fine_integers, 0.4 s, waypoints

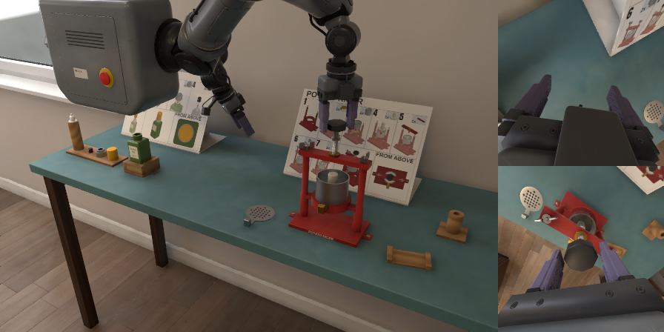R 166 -559 1163, 0 0 -100, 68 -74 0, 59. L 372 -160 1009, 29 -36 -89, -65 -76 9, 94. Base. Camera -784 -886 1549, 76 47 -45, 52 -86 -2
16565,-55893,116283,29245,11385,-20,5945,37198,-16009,100858,26687,-9516,5873,9400,0,0,0

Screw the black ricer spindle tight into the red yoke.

16564,-55893,116283,25622,18113,-11,3845,37210,-16019,100894,26683,-9518,5878,9400,-5,0,-1
